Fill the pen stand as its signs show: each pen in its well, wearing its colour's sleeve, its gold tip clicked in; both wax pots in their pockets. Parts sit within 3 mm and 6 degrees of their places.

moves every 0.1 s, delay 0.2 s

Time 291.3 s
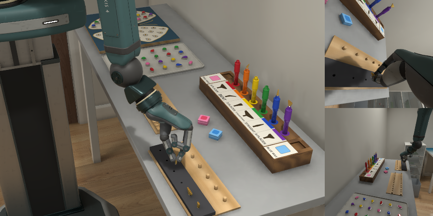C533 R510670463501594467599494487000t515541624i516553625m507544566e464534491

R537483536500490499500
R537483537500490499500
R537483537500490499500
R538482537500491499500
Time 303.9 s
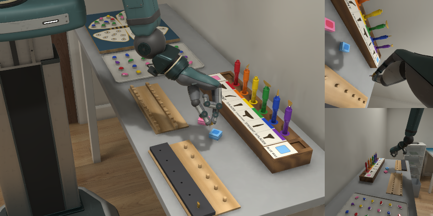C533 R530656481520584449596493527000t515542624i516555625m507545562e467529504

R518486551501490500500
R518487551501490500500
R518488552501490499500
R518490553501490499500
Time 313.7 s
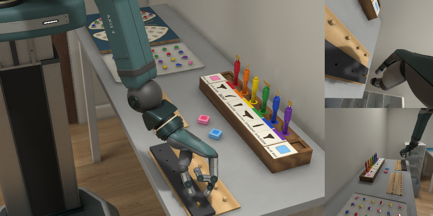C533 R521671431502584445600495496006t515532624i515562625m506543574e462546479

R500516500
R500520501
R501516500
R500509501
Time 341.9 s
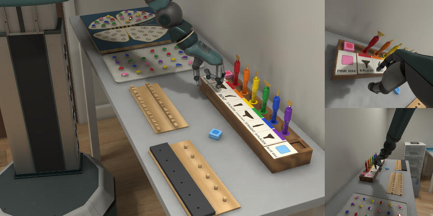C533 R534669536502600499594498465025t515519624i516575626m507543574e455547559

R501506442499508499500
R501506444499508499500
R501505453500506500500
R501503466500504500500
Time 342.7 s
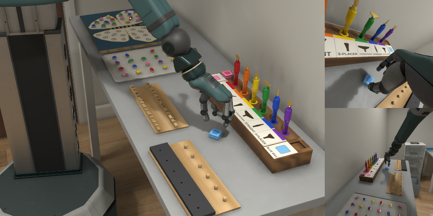C533 R536673501502600499586498449025t515519624i516575626m507543574e452561545

R500500500500500500500
hold
R500503500
R500510500
R501515501
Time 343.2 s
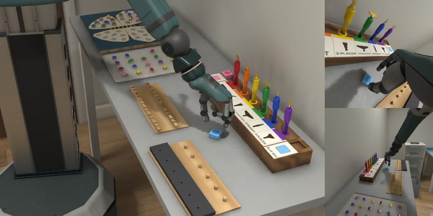C533 R536673500503600498586497449025t515519624i516575626m507543574e452561545

R501517501
R500515500
R500514500
R500510500
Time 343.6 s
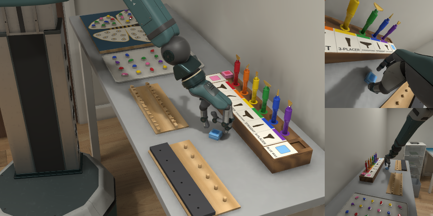C533 R536679500503600499586497449025t515519624i516575626m507543574e452566545

R500505500
hold
hold
hold
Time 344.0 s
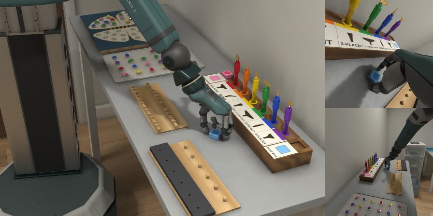C533 R536682500503600498586497449025t515519624i516575626m507543574e453570545

hold
hold
R500499501
hold
R500500501
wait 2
Rt500504500i500494500
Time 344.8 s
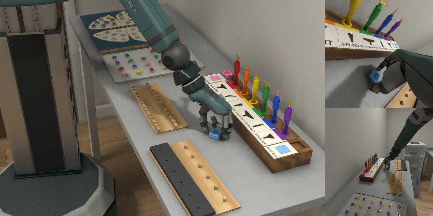C533 R536682501503600498586497449025t515519624i516575626m507543574e453570545

hold
Rt500504500i500493500
Rt500504500i500493500
Rt500504500i500493500
Rt500504500i500493500
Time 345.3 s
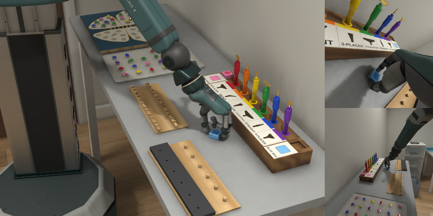C533 R536682501503600498586497449019t515523624i516569626m507543574e453570545

Rt500503499i500495498
Rt500509498i501491497m500500498
Rt501514496i502487495m500500497
Rm500500497
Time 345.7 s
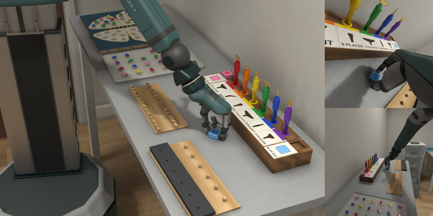C533 R536682501503600498586497449015t515523625i515564626m507543574e453570545

R500498500t501515497i502486496m500500497
R500488501m500500497
R500477504500499500500t501514497m500500497
R500470518500497500500
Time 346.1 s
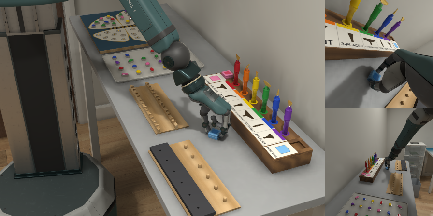C533 R536682501503600498586497449014t515525624i515563625m507543571e453570545

R501470533500495501500m500500497
R502474544500494500500
R502479550500493500500m500500497
R502482552500492500500
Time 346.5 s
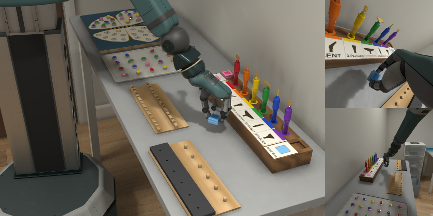C533 R536671507503600498588497453014t515525624i515563626m507544567e453557548

R502482552501492501500m500501498
R502482552501492501500
R503482553500492501500
R503482552500491500500
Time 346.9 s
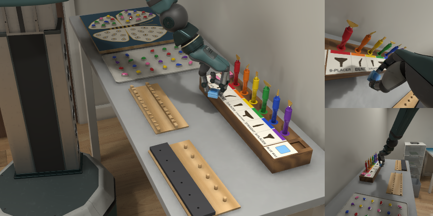C533 R537663528503600499593497462014t515525624i515563626m507544564e454545558

R502483550500492500500
R501486542501493500500
R501490531501495501500
R501494517
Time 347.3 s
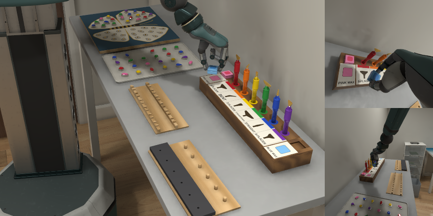C533 R537655551503600499597497475014t515525624i515563626m507545564e453534570

R501498507
hold
hold
hold
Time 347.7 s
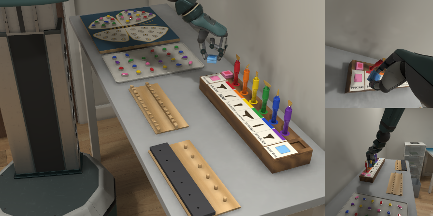C533 R538653557502600500598498478014t515525624i515563626m507545564e453533572

B504500500
B512500499
B521500498
B530500496
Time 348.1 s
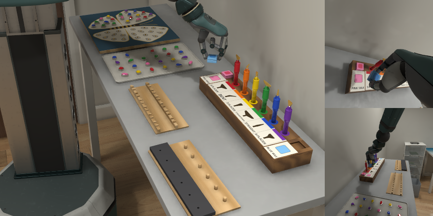C533 R538653557502600500598498478014t515525624i515563626m507545564e453533572

B538500495
B545500495
B552500494
B558499494
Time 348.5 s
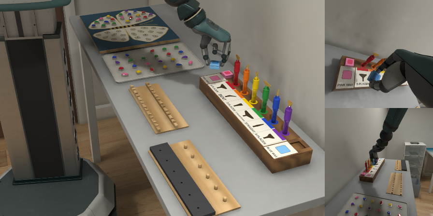C533 R539653545502600499597498478014t515525624i515563626m507545564e454533560

B563499493
B567500494
B570500495
B574499493
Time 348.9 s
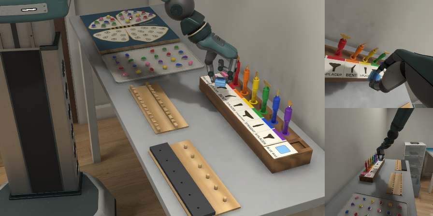C533 R541653518502600500597498476014t515525624i515563626m507545564e456533535

B574499492
B575499494
B573500495
B571500494
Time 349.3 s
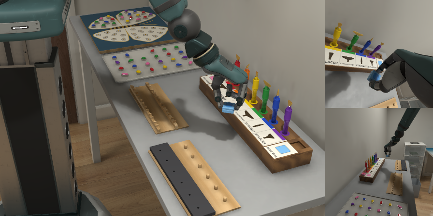C533 R543653485502600500596498474014t515525624i515563626m507545564e459533504

B567500494
B563499493
B558500494
B552500496
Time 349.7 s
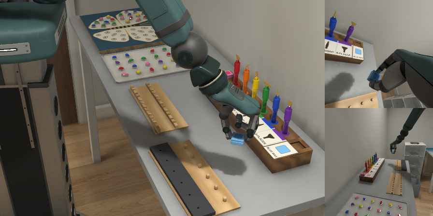C533 R544653450502600500596498472014t515525624i515563626m507545564e461533466

B546500497
B539500495
B530500497
B522500498
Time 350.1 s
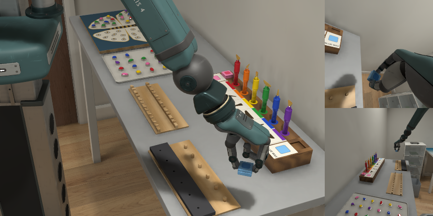C533 R545653426502600500596498471014t515525624i515563626m507545564e462533446

B513500499
B507500501
B510500507
B522500519
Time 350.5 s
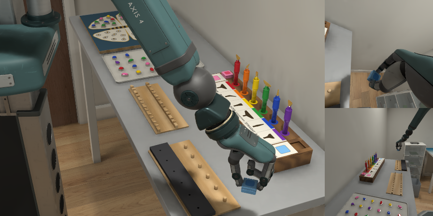C533 R545653417502600500595498470014t515525624i515563626m507545564e462533439

B536501531
R500501497 B548502541
B558502547
R500500501 B563503551
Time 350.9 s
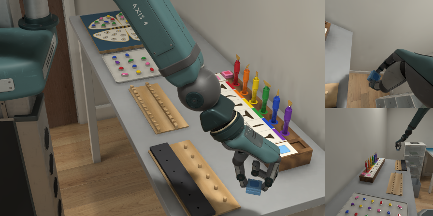C533 R548653417502600499597497475014t515525624i515563626m507545564e464533434

Rt500514497m500501499 B564503552
B561503551
B555502545
B546502538
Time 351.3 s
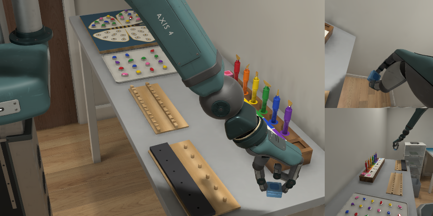C533 R559653415502600500600498491015t515525624i515563626m507545563e475533418

B535501528
B521501517
R500500500
hold
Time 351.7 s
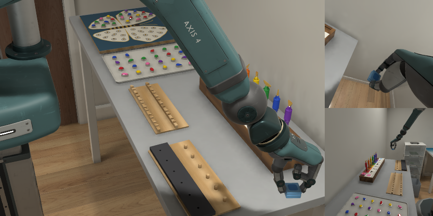C533 R566653415502600500600498501015t514525624i515563626m507546563e481533410

R499499500
hold
hold
hold
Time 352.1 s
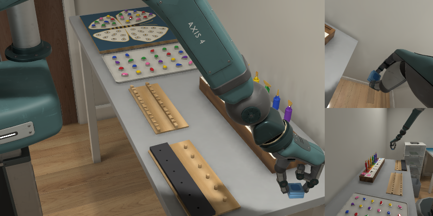C533 R567653415502600500600498501015t514525624i515563626m507546563e481533410

hold
R503502510500498500500
R507505522500496500500
R511508536500494500500
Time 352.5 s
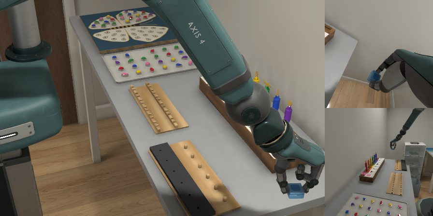C533 R567653415502600500600498502015t514525624i515563626m507546563e481533411

R514510544500493500500
R515511548500492500500
R515510550501493500500
R515510550501493500500
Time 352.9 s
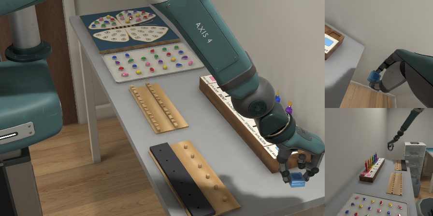C533 R571657431502600500599498511015t514525624i515563626m507546563e484540418

R515511551500493499500
R515511550500493499500
R515511550500493500500
R515510549500493500500
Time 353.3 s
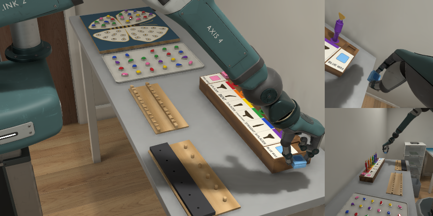C533 R577661449502600501598498520015t514525624i515563626m507546563e485548425

R514510547501494499500
R511508539501495499500
R507506528
R504502515
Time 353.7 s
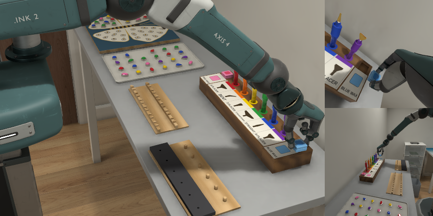C533 R583665469501600501596499529015t514525624i515563626m507546563e486563434

hold
Rt502515496i502487496
hold
R500500500500499500500
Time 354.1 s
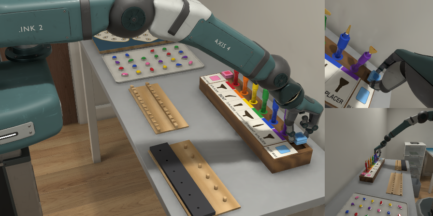C533 R585667476502600502595498532015t514525624i515563626m507546563e486571437

R500504501499498499500
R500508501499498499500
R500509500499498499500
R500508500
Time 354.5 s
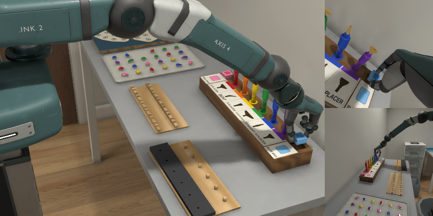C533 R585667476502600501594498533015t515525624i515564626m507546563e486572437

R500506500500500500500
R500505500
hold
R499502500
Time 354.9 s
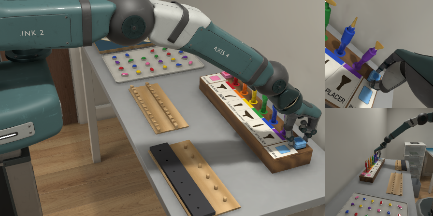C533 R585671477503600500594497534015t515525624i515564626m507546563e486576437

hold
hold
Rt501507498i501493498
Rt500499500i500499500
